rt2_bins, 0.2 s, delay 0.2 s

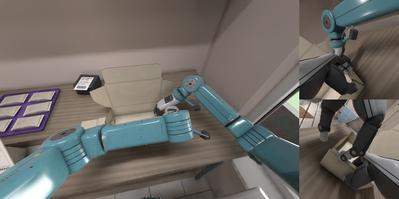R 485 -156 35, 0 0 -100, 12 99 0, 5, tips 16 38 123, 21 58 124, 4 60 124. L 397 -157 96, 5 -2 -100, -97 23 -5, 39, tips 15 -19 124, 21 -75 125, 4 -73 125. Base. Head -11 48. Camera 146 -16 556, 66 -13 -74, -20 -98 0

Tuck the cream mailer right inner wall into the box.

0 128 128 128 128 128 128 255 128 127 128 128 128 128 128 128 128 128 128 128 128 128 128 137 128 128 128 128 128 128 128 128 128 128 128 128 128 128
